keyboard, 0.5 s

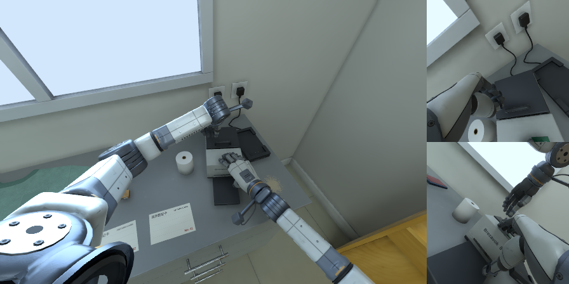R 57 563 355, -25 79 55, -45 -60 66, 93, tips 15 -7 124, 21 101 125, 4 101 125, -13 102 122, -28 101 104. L 8 488 484, 10 100 0, 33 -3 -94, 0, tips 14 -42 124, 22 -51 126, 4 -50 125, -13 -51 121, -27 -53 110. Camera 641, 0 74 67, 100 0 0

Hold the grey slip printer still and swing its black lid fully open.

R> r11 x17 index -1 -1 0
